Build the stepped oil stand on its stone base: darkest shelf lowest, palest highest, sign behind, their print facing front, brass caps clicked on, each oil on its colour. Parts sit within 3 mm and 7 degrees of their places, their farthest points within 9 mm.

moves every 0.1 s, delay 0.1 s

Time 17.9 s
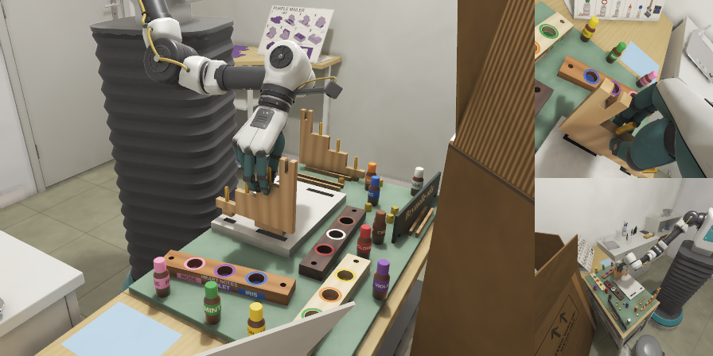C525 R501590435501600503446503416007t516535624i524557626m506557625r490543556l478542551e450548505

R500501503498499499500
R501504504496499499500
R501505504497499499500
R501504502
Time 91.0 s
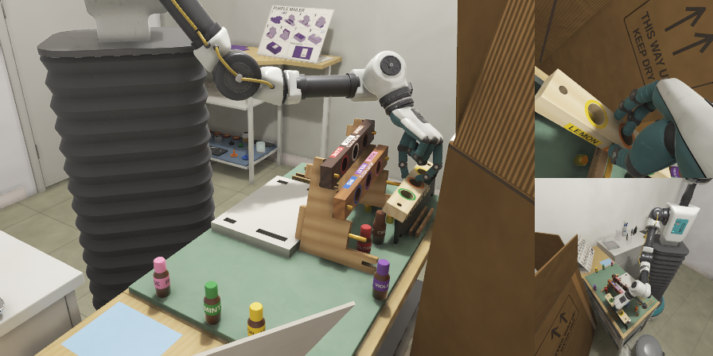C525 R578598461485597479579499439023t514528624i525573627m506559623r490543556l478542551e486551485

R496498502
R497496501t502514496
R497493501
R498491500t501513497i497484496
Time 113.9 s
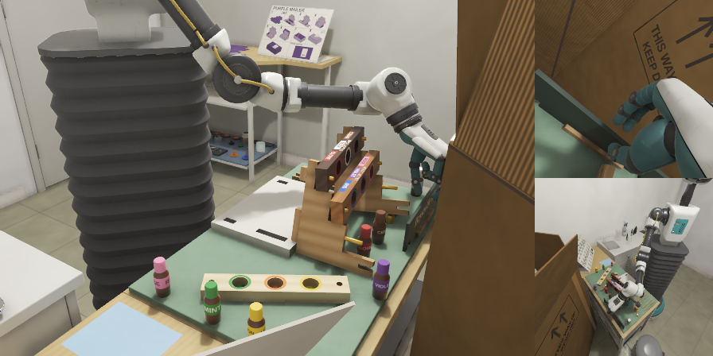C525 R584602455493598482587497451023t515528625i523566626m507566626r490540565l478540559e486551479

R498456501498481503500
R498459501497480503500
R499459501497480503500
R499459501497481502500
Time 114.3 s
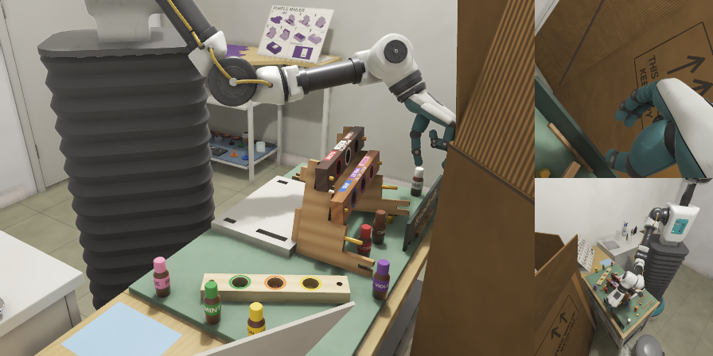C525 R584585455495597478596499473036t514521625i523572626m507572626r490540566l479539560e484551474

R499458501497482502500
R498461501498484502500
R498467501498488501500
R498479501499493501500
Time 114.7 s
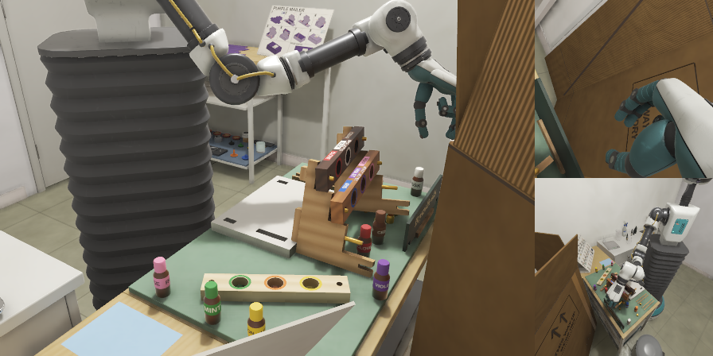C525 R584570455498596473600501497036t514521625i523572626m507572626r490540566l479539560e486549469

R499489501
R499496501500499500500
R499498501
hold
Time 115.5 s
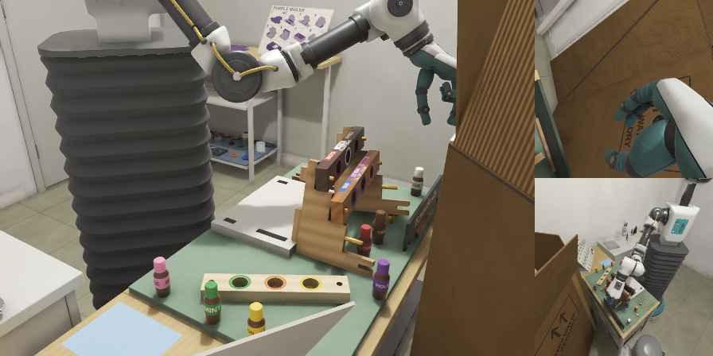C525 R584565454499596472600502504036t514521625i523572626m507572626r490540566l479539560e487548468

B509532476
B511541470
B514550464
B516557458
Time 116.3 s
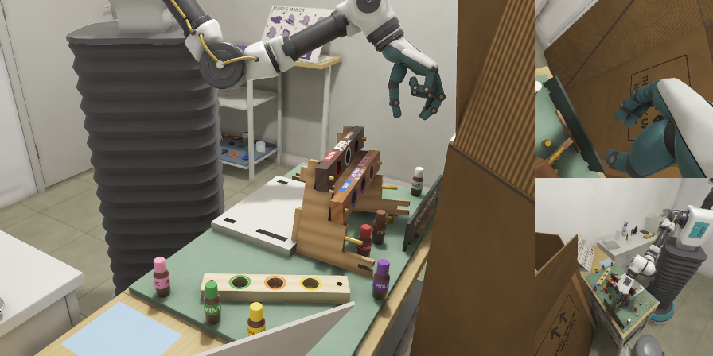C525 R572565464494596473599502484036t514521625i523572626m507572626r490540566l479539560e480548496

B519566451
B518562454
B517558457
B515552461
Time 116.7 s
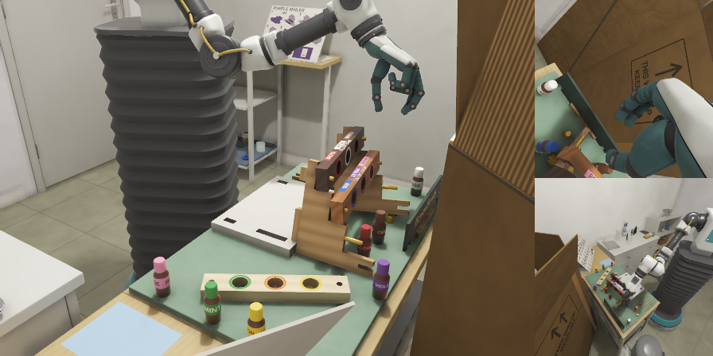C525 R565565474490596474596502471036t514521625i523572626m507572626r490540566l479539560e478548517

B513544467
B510536473
B507526481
B504516489
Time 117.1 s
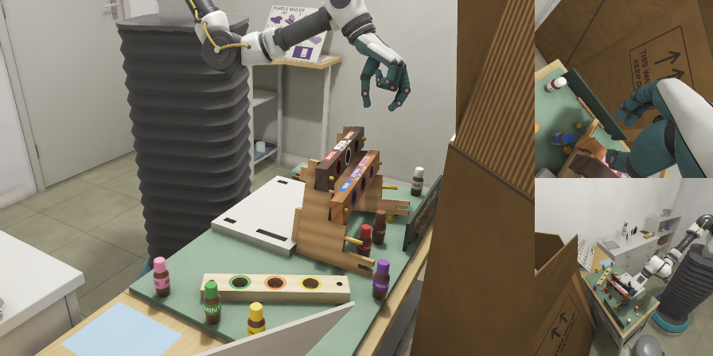C525 R561565479488596475592502462036t514521625i523572626m507572626r490540566l479539560e478548532

hold
hold
hold
hold
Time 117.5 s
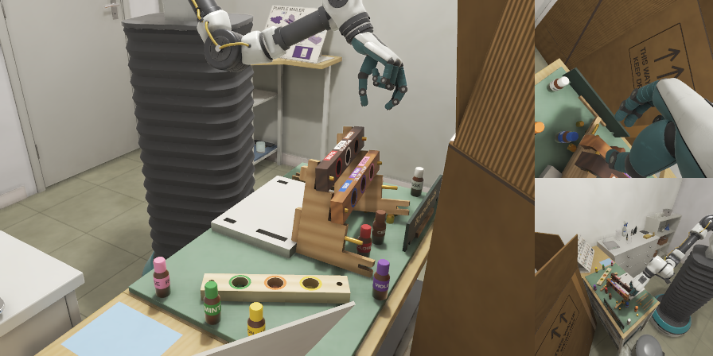C525 R560565481487596475591502459036t514521625i523572626m507572626r490540566l479539560e478548535

hold
hold
hold
hold
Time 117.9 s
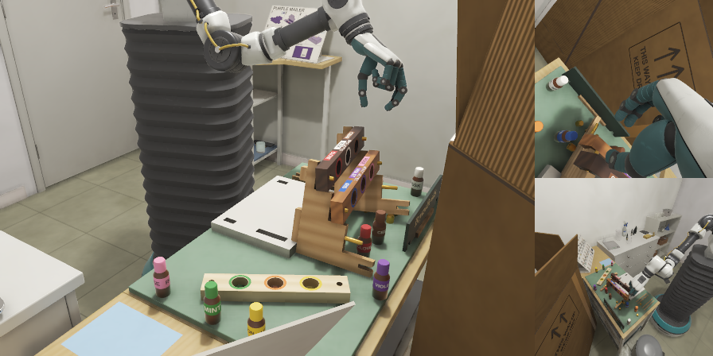C525 R560565481487596475591502459036t514521625i523572626m507572626r490540566l479539560e479548535

hold
hold
hold
R494495496497500503500
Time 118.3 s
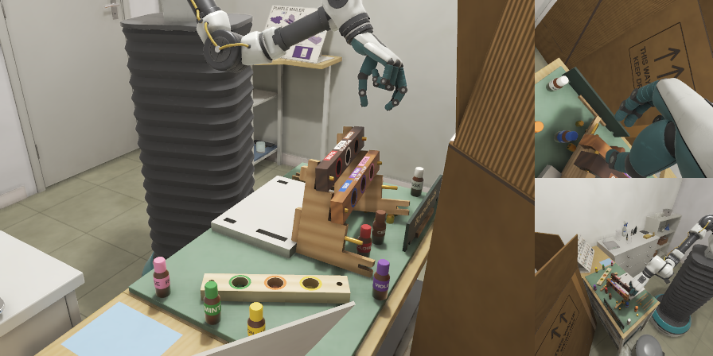C525 R560565481487596475591502459036t514521625i523572626m507572626r490540566l479539560e479548535

R488493488495500506500
R478496475493501509500
R470503465492501511500
R464510460491501512500
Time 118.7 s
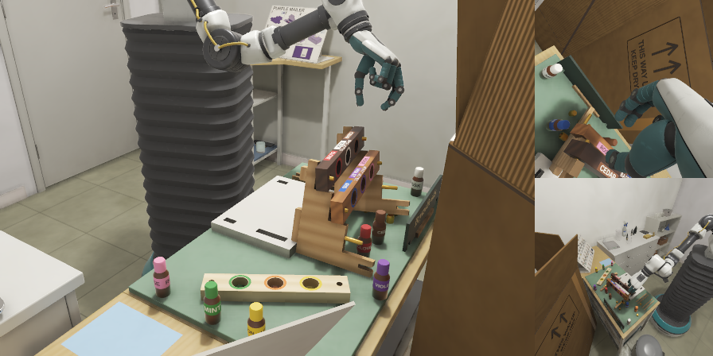C525 R556564476481593470591506459036t515521625i523572626m507572626r490540566l479539560e478547533

R466513462492500511500
R474516472493500510500
R484516483494500508500
R492511494496501505500
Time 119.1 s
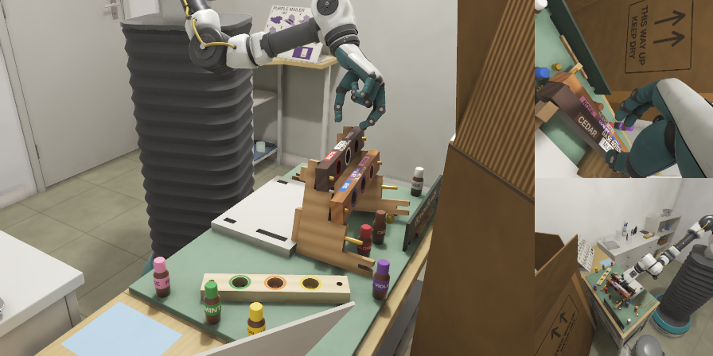C525 R543569461467586461589515457036t514521625i523572626m507572626r490540566l479539560e471546526

R497503499
R499498501499500500500
hold
hold
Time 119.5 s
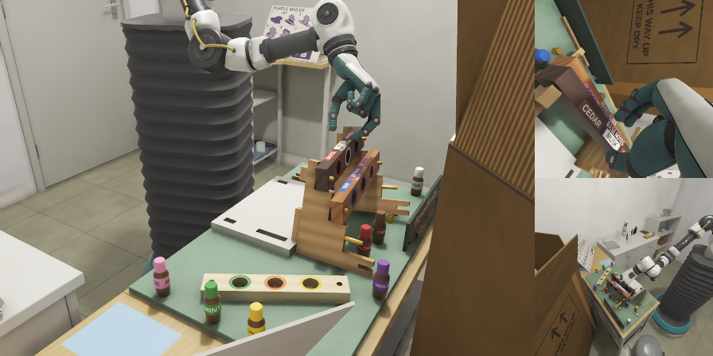C525 R541572459463583458588518456036t515521625i523572626m507572626r490540566l479539560e471547527

R502507503
R504516505
R504521505
R502518503t500508500i500494500m499494500
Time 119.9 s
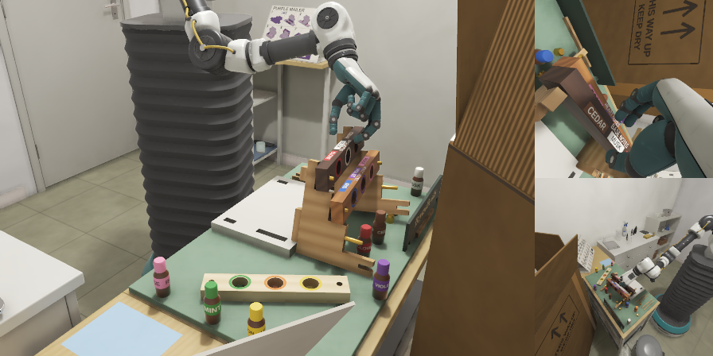C525 R541575459463583458588518456036t515521625i523572626m507572626r490540566l479539560e471547528

R500512501
R500507501i500494500m500494500
Rt500506500i500494500m500494500
Rt500501500i500494500m500494500
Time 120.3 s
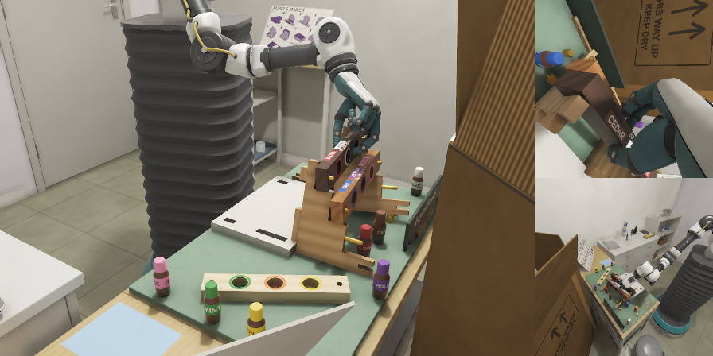C525 R542581460463583458588518456024t515528625i523566626m506567626r490540566l479539560e472548530

Ri500499499m500494499
Rt500504499i500497499m500498499
Rt501515496i499493498m500495498r500500499l500500499
Rt503526492i498487497m499491496r500500497l500500497
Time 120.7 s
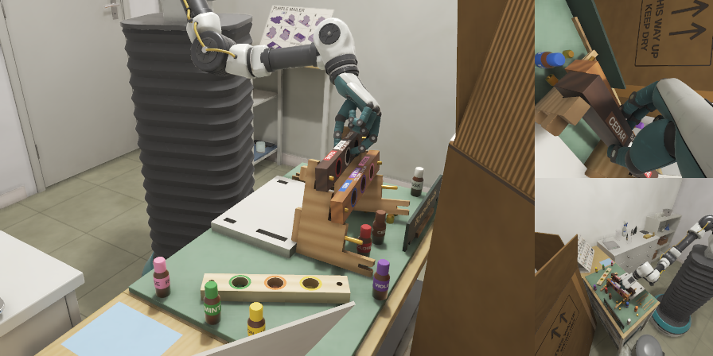C525 R542581460463583458588517456021t515528625i524565626m506562626r490540566l479539560e472548530

Rt504532487i498483494m499486493
R499498501r500500497l501500497
Rt503530488r500500497l501501497
R498498501r500500497
R496497501499501500500r500500497l500500498
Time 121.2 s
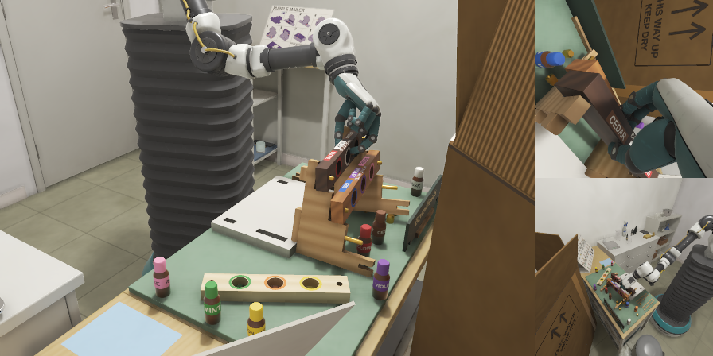C525 R542581460463583458588517456017t515530625i524564626m506561625r490540562l479539556e471548530

R493496500499502499500r500500497l500500498
R489495499499503499500
R486495497499503498500
R485495497499503498500r500501498l500501499
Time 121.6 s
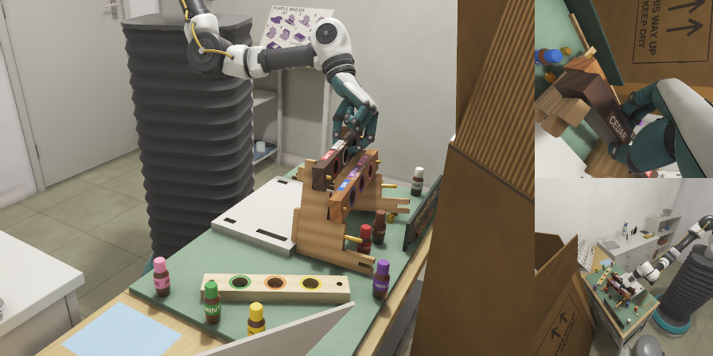C525 R540581459463583458587516454017t515530625i525564626m506562625r491540559l479540553e469549529

R484495496499504498500
R485496497499504498500
R486496497499504498500t502530488r499501499l500501499
R488497498499503499500
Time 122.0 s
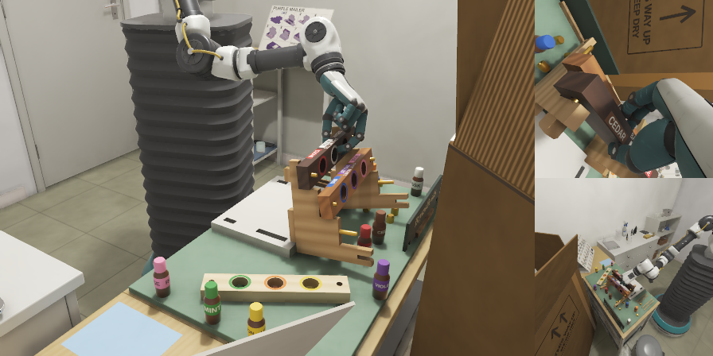C525 R535580457464584458586512450017t516530625i525564626m506561625r491541557l479540552e463550527

R490498499499502500500
R493498500499502500500m500487495r500502499l500501499
hold
R498499501
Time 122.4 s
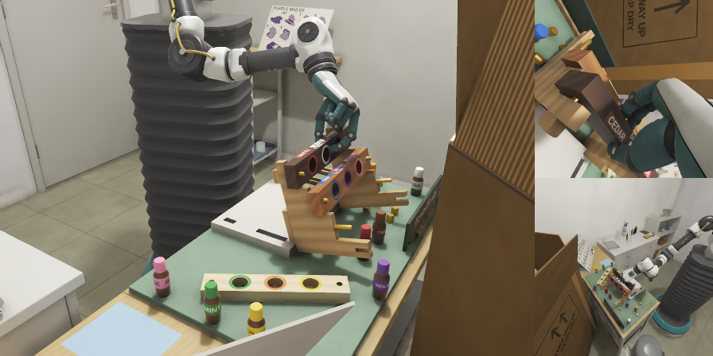C525 R531579456465584458584509447018t516530625i525564626m506561625r490542556l478541551e459550525

R498499501
hold
hold
R495499504
R491499506501500500500
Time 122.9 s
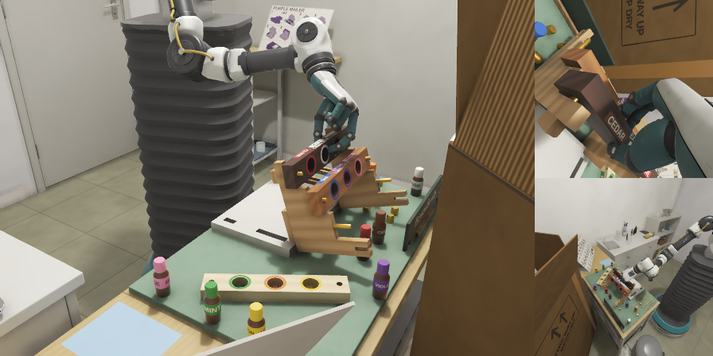C525 R531579456465584458584508446018t516530625i525564626m507562625r490543556l478542551e458550525

R487500508500500499500t500531488
R485500509499500498500
R483501511498500497500
R484502511498500496500
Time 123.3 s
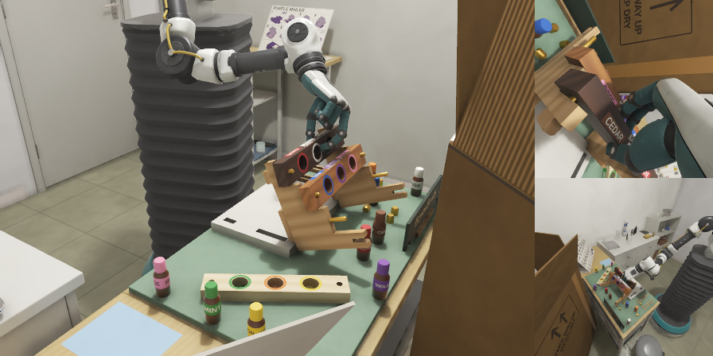C525 R527579459468584456584505446018t518529625i525564625m507561625r490543556l478542551e452551525

R489501508t498532487i497484495m499489496
R494500504500501500500
hold
hold
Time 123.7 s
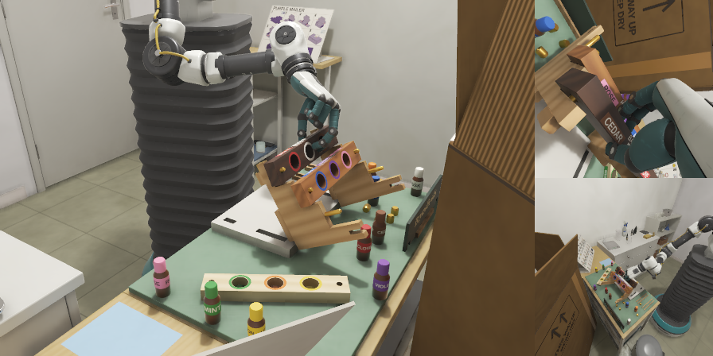C525 R524580460472584454585499447019t518529625i524564626m506561625r490543556l478542551e444551525

Rt497532487
R497500503
R494501504500501499500
R490502506498501497500
R485504509496501494500t496532487
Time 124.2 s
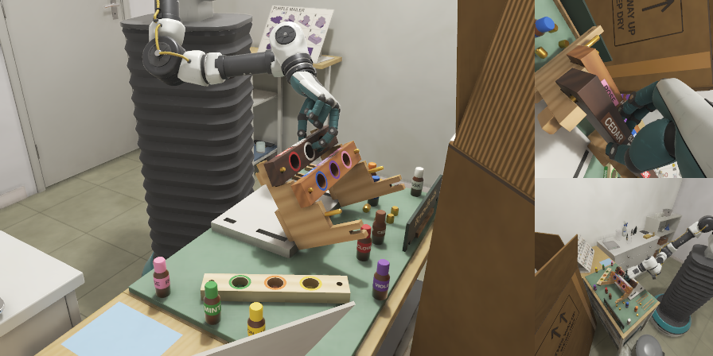C525 R524580461473584453584497446019t517529625i524564626m506561625r490543556l478542551e443552525

R482506512494501491500
R480507513494501490500
R480509513494500490500
R482509511494500490500
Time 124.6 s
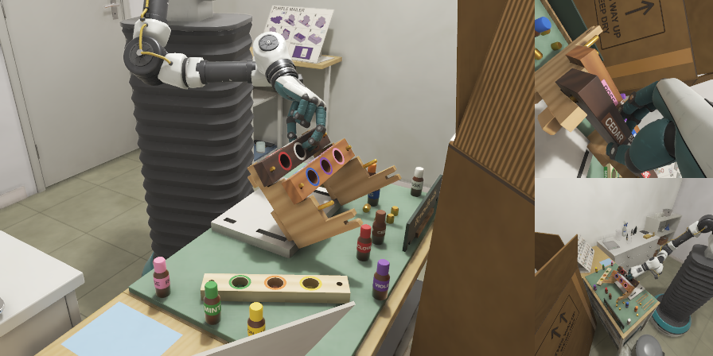C525 R518582464484583446583481447019t517529625i524564626m506561625r490543556l478542551e430552527

R485509510495501492500
R491506506498501496500t495532487
hold
R499502501
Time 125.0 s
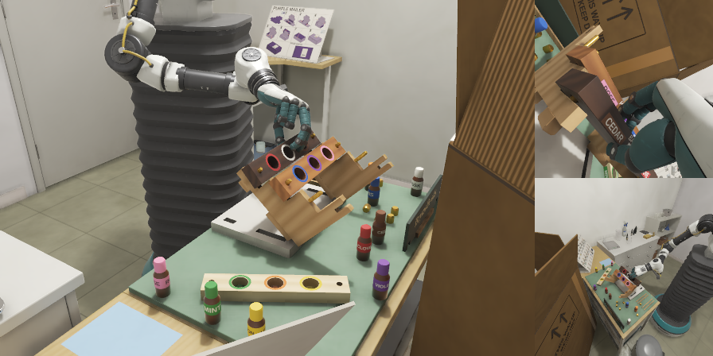C525 R513584467495579439579466449019t517529625i524564626m506561625r490543556l478542551e420551530

hold
hold
R497503502501500501500
R494504503499500498500
R490507506497501494500
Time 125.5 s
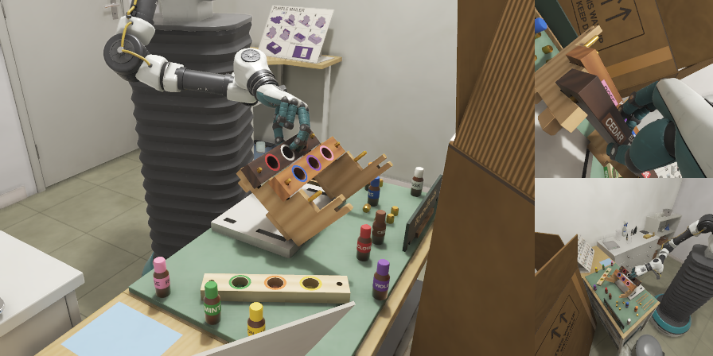C525 R513584467495579438579465450019t516529625i524564626m506561625r490543556l478542551e419550530

R485510509494501490500t494532487
R482515511492501487500
R481519512491500486500
R483520512492500486500
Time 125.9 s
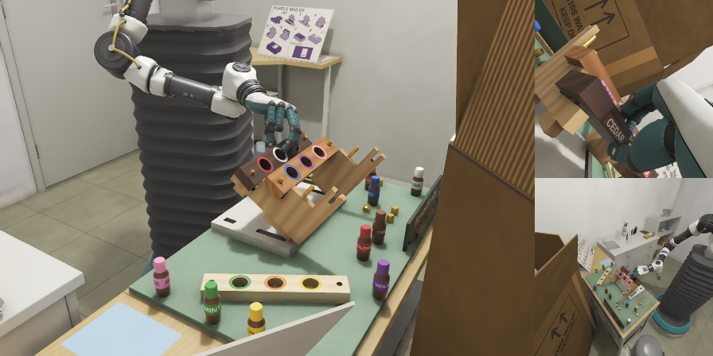C525 R509587470506573432573450453019t515529625i524564626m506562625r490543556l478542551e412549533

R485520511492500487500
R490515507495500491500
R495509504
hold
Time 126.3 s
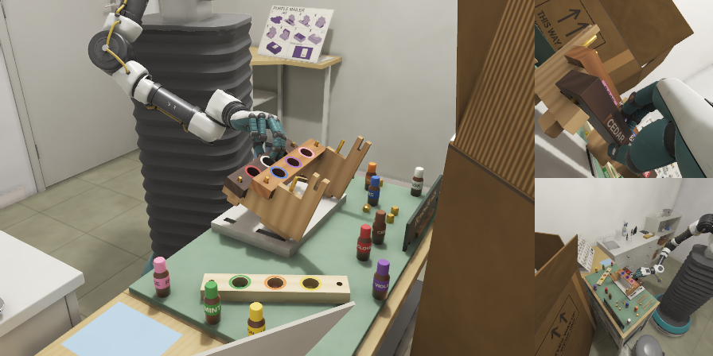C525 R503593473519561423561432460019t515529625i524564626m506562625r490543556l478542551e408550537

hold
R499505502500500500500
R497508504498500497500
R494514506496500494500
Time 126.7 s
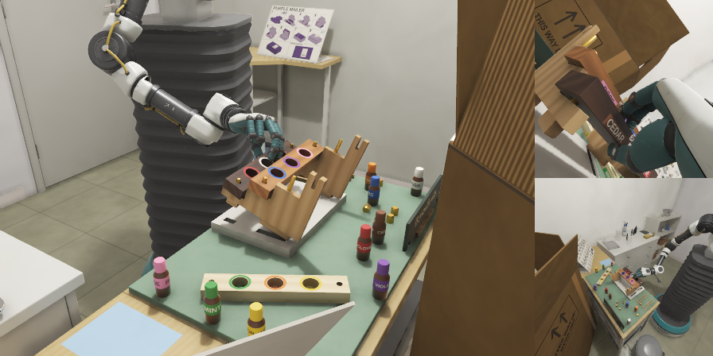C525 R503594474520560423560430461019t515529625i524564626m506562625r490543556l478542551e408550537

R493517507494500491500
R493519508494500490500
R495519507494500490500
R496517506495500492500
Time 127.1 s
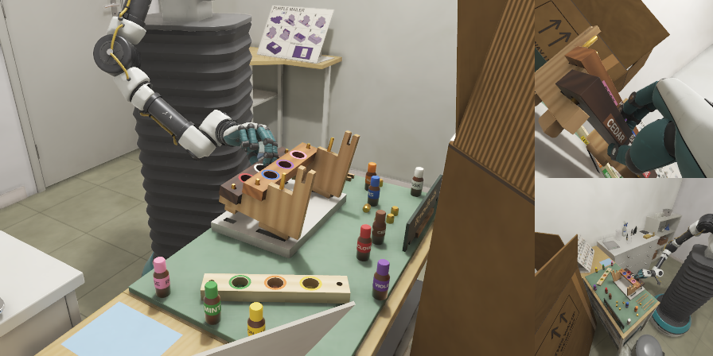C525 R500599476528550418550419468019t515529625i524564626m506562625r490543556l478542551e410552541

R497514504496500494500
R499510503498500496500
R500507502499500498500
hold
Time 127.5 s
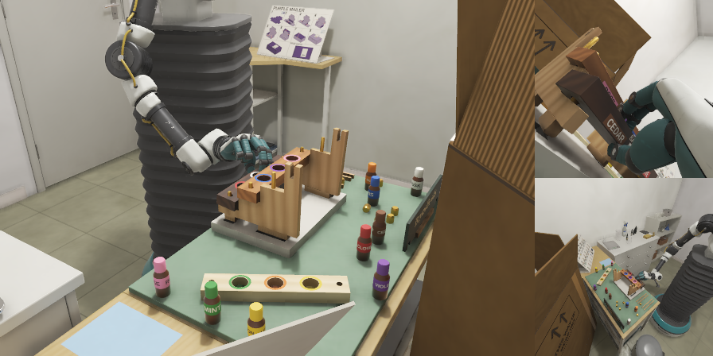C525 R499604477533539414540412475019t515529625i524564626m506562625r490543556l478542551e416556543

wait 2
Rt496517495i499492498m500494498
Rt501500500i500499500m500499500
Rt500498500i500502500m500502500
Rt500496500i500504500m500504500
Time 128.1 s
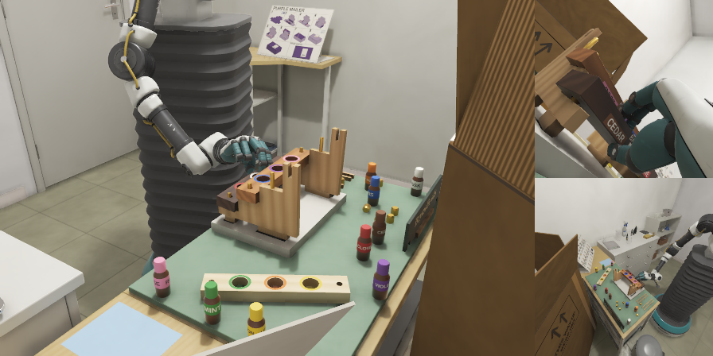C525 R499605478534538414538411476019t515529625i524565626m506562626r490543556l478542551e417556544

Rt499490499i500509499m500510499r500499502l500499501
Rt499490499i500510499m500512499r500497503l501497503
Rt500494499m500508500r500499505l500498504
Rt500499499i500501500m500503500r500499503l501498506
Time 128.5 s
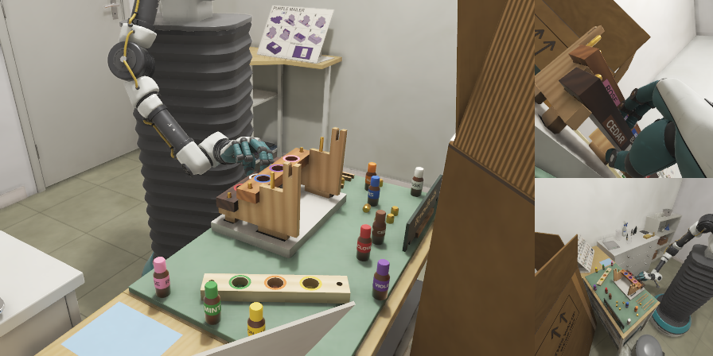C525 R499606478533540414539412475037t515520625i524574625m506571625r490542557l478541552e417556544

Rt500502500i500497500m500499500r500500502
Rt500502500r500501504l501500504
Rr500500504l500500502
Rl500500502
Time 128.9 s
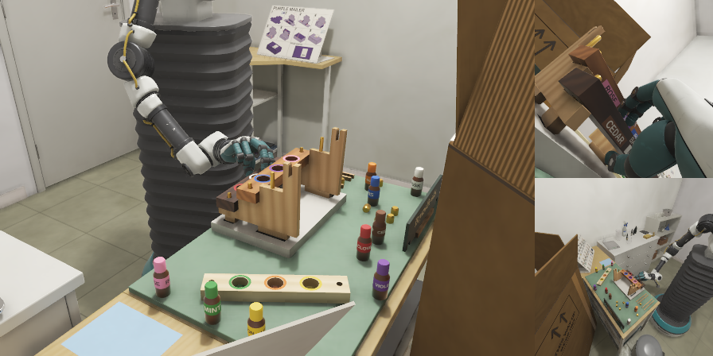C525 R499605478533540414540412474040t515519624i524574625m506574625r490541561l479539557e417556544

hold
Rr500499501
Rr500499501
Rr500499501
R502499500r500500501
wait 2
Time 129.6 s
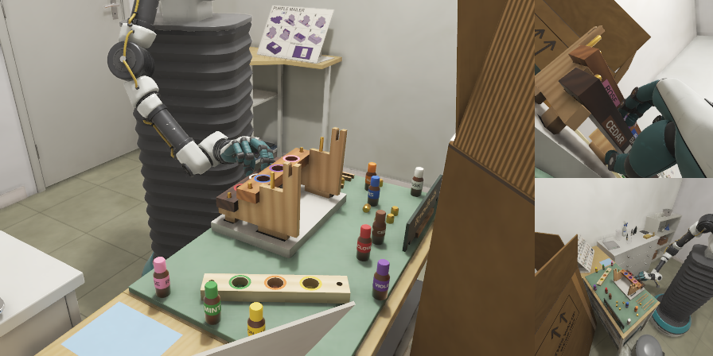C525 R499605478533540414540412474039t515520624i524574625m506573625r490540566l478539559e417556544

hold
R492496507501501500500
R484492512503503499500
R482484514507508498500
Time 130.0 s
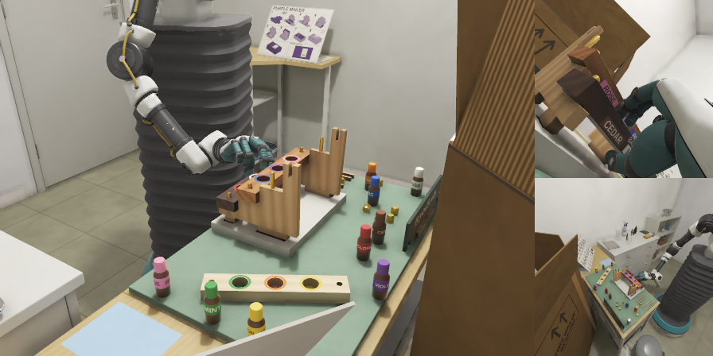C525 R497605479532541414539412473039t515520624i524574625m506573625r490540566l478539559e416556544

R489477512511512496500
R497474509513514496500
R504475506514515496500
R510475503514515496500
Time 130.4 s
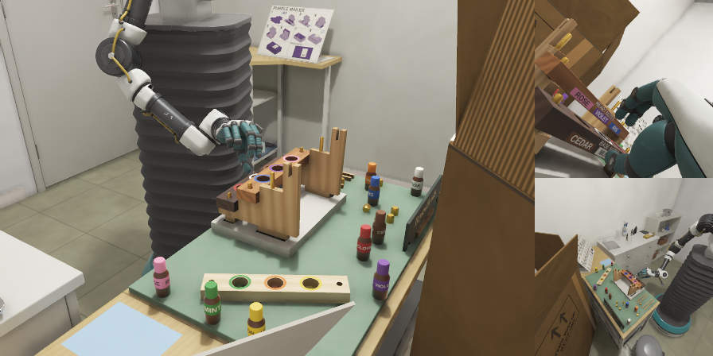C525 R493597483522552417530416455039t515520624i524574625m506573625r490540566l478539559e408554549

R513476501514515496500
R515478500513515496500
R516479500513515495500t500505500i500495500m500496500
R518480500513515495500
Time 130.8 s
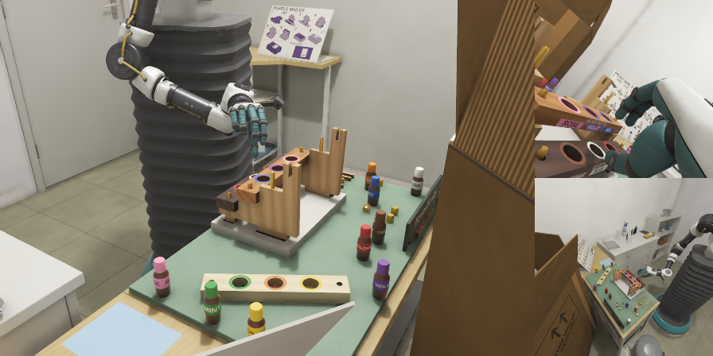C525 R497589483509566425514425435039t515520624i524574625m506573625r490540566l478539559e412558554

R519481500514515496500m500496500
R521483499514515496500t500504500i500496500m500496500
R522485498514515496500t500506499r500500499
R523487498513515496500t500502500r499500500
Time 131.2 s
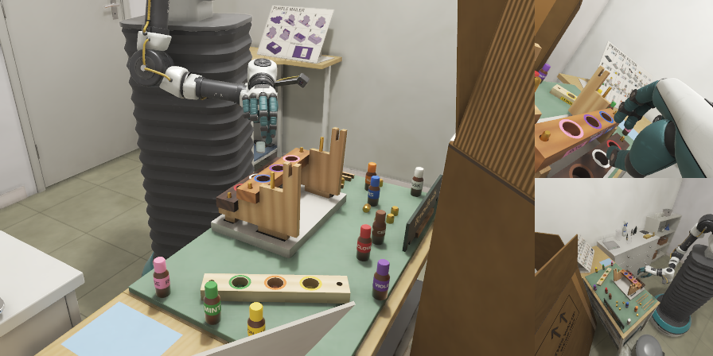C525 R504583483500579438495438421027t515526624i524568625m506568625r490540566l478539559e426562556

R524487497514515496500t501509498i499496499m500496499r500500499l500500499
R524489496514515496500t500498500i499500500m501500500r500500501l501500500
R525490496514515496500t500498500i500501500
R525492496514515496500m500501501l500500501
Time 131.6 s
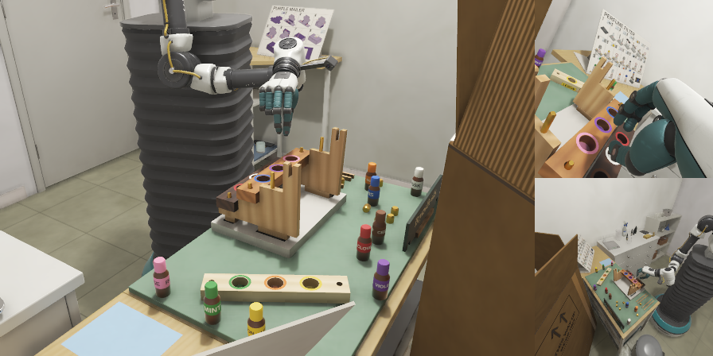C525 R513580482494589455475455414020t515530623i523565625m506565625r490540566l479539559e445563553

R526493496514514496500t500498501
R526495495514514496500
R525498495513515496500
R524503494513515496500i500499500
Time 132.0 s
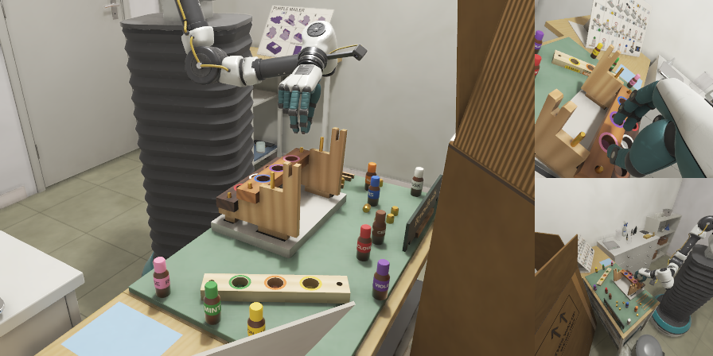C525 R523578481493596474456473414025t515527624i524567625m506566625r490540566l478539560e464559548

R522507495513514496500
R516511496511511496500
R510513498507508497500
R504509500504504498500
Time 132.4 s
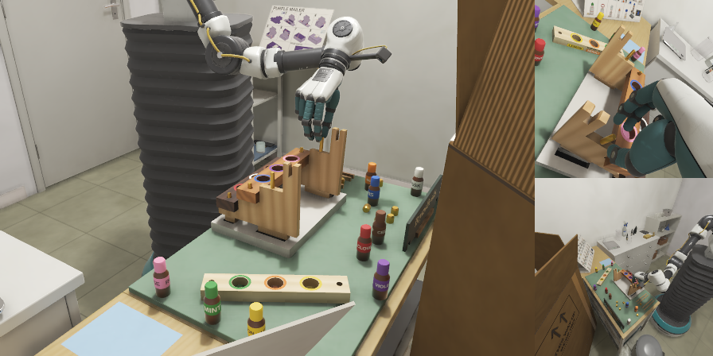C525 R531582479494599491440489420024t515527625i524566625m506566625r490540566l478539560e478551543

hold
hold
hold
R499499501
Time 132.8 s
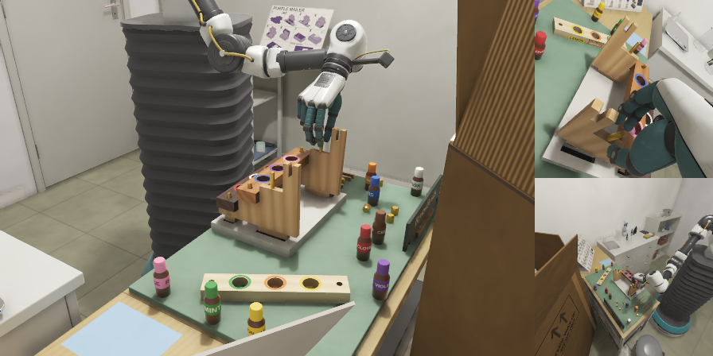C525 R532584479496600493438492422024t515527625i524566625m506566625r490540566l478539560e480550542

hold
hold
R498498501
hold
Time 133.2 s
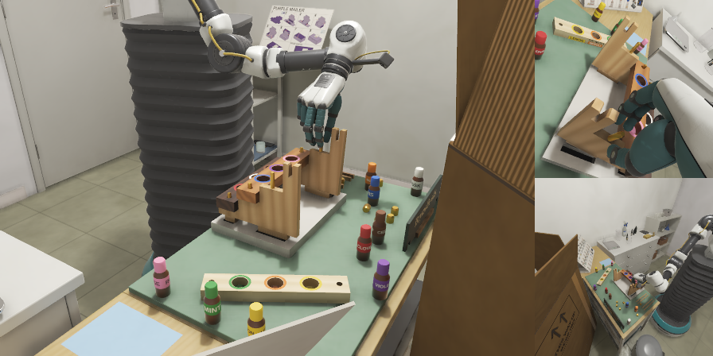C525 R531585479496600493438492422024t515527625i524566625m506566625r490540566l478539560e480550542

hold
hold
R499505501499500500500
R499512501
R498518501499500501500
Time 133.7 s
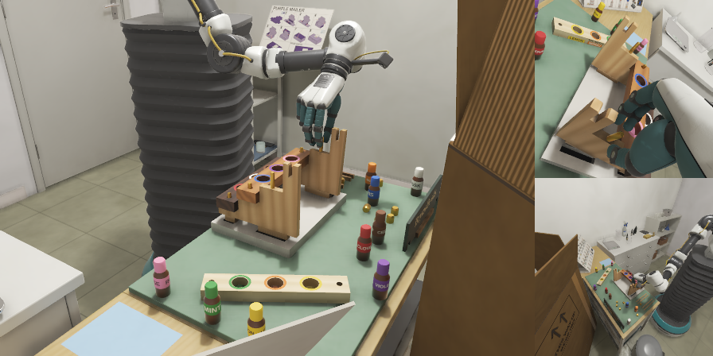C525 R531585479496600493438492422024t515527625i524566625m506566625r490540566l478539560e480551542

R498516501t500506500i500496500m500495500
R499511501
R499506500i500496500m500495500
Rt500505500i500496500m500494500
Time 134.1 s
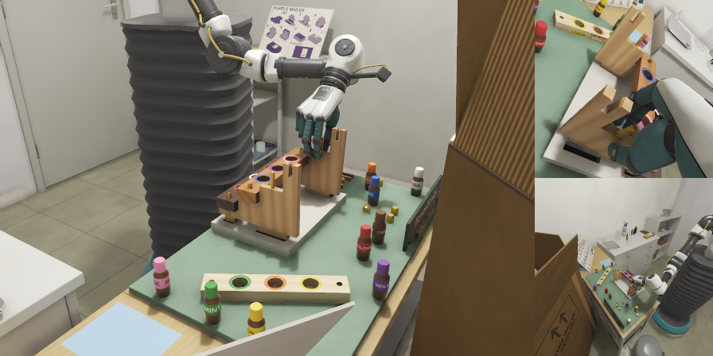C525 R531592479495600492439490422017t515531625i524563625m506563626r490540566l478539560e479551543

Rt500505500i500496500m500495500
Rt500505500i500496500m500494500
Rt500500499i500495500m500499499
Rt500500499i500495500
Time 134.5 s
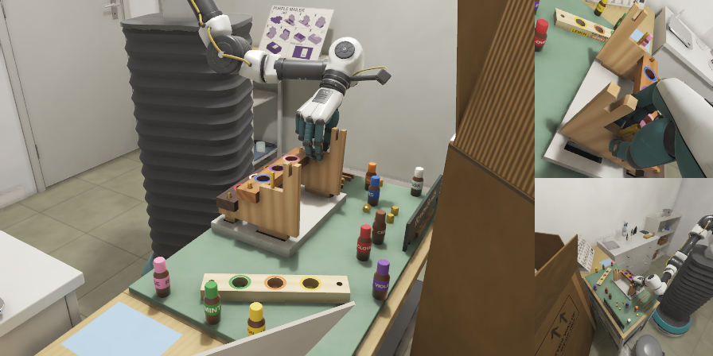C525 R531593479495600492439491422010t515534625i524559625m506558626r490540566l478539560e479551543

Rt501510497i499498499m500495498r500500499l501500499
Rt502522493i498495497m499490496r500500497l501500497
Rt503531488i498490495m499486494
Rt503530487i498487495m499485492r500500497
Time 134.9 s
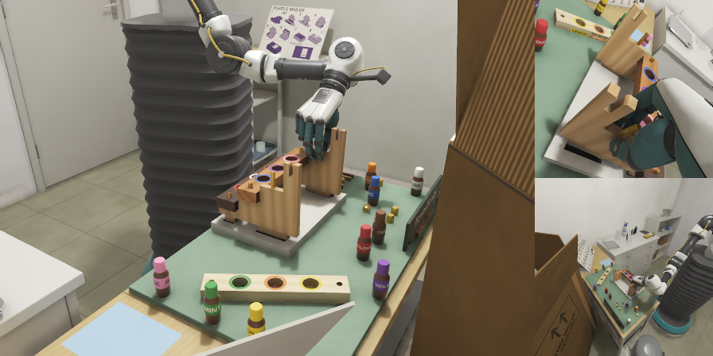C525 R531593478495600492439491422008t515535624i523558625m506557626r490540565l479539559e479551543

R500497502i498487495r500500497l501500497
Rm499484492r500500497
Rr500500497
Rr500500497l500500498
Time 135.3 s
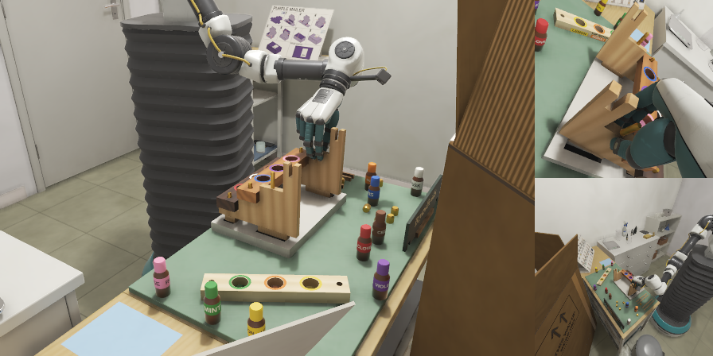C525 R531593479495600492439491422006t515536624i524557625m507557626r490540562l479539555e479551543

hold
Rr500501497l500501498
R499497501
R499496501
R500495501500499499500t504528488r499501499l500501499
